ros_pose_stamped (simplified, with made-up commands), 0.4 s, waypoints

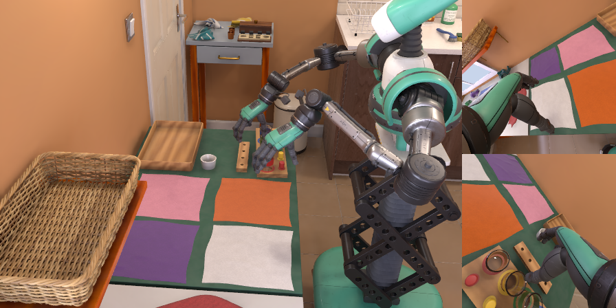R 518 -79 907, 0 0 -100, 89 45 0, 82, tips 15 -2 124, 24 95 126, 6 95 125, -10 40 66, -21 39 59. L 426 305 1035, 0 0 -100, -95 -30 0, 96, tips 15 12 123, 21 -106 124, 4 -106 125, -13 -107 122, -28 -104 102. Base. Camera 437 1499 1782, 8 -85 -52, -99 -10 1
right_pose: {position: {x: 0.5177, y: -0.0787, z: 0.9068}, orientation: {x: 0.524, y: 0.852, z: -0.001, w: 0.002}}
right_gripper: {position: 0.0818}
right_thumb: {thumb_x: 0.0150, thumb_y: -0.0018, thumb_z: 0.1244}
right_index: {index_x: 0.0236, index_y: 0.0947, index_z: 0.1255}
right_middle: {middle_x: 0.0064, middle_y: 0.0953, middle_z: 0.1255}
right_ring: {ring_x: -0.0099, ring_y: 0.0405, ring_z: 0.0657}
right_little: {little_x: -0.0214, little_y: 0.0388, little_z: 0.0592}
left_pose: {position: {x: 0.4258, y: 0.3048, z: 1.0347}, orientation: {x: -0.806, y: 0.592, z: 0.000, w: 0.002}}
left_gripper: {position: 0.0960}
left_thumb: {thumb_x: 0.0150, thumb_y: 0.0120, thumb_z: 0.1231}
left_index: {index_x: 0.0211, index_y: -0.1056, index_z: 0.1242}
left_middle: {middle_x: 0.0040, middle_y: -0.1062, middle_z: 0.1253}
left_ring: {ring_x: -0.0126, ring_y: -0.1069, ring_z: 0.1215}
left_little: {little_x: -0.0281, little_y: -0.1044, little_z: 0.1022}
base: {forward: 0.0000, left: 0.0000, turn_left: 0.000}

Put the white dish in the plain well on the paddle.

right_pose: {position: {x: 0.5832, y: -0.0544, z: 0.8834}, orientation: {x: 0.299, y: 0.954, z: 0.003, w: 0.005}}
right_gripper: {position: 0.0819}
right_thumb: {thumb_x: 0.0154, thumb_y: -0.0013, thumb_z: 0.1243}
right_index: {index_x: 0.0236, index_y: 0.0949, index_z: 0.1255}
right_middle: {middle_x: 0.0065, middle_y: 0.0955, middle_z: 0.1255}
right_ring: {ring_x: -0.0100, ring_y: 0.0406, ring_z: 0.0655}
right_little: {little_x: -0.0207, little_y: 0.0389, little_z: 0.0587}
left_pose: {position: {x: 0.4257, y: 0.3047, z: 1.0346}, orientation: {x: -0.806, y: 0.592, z: 0.000, w: 0.002}}
base: {forward: 0.0000, left: -0.0001, turn_left: 0.000}
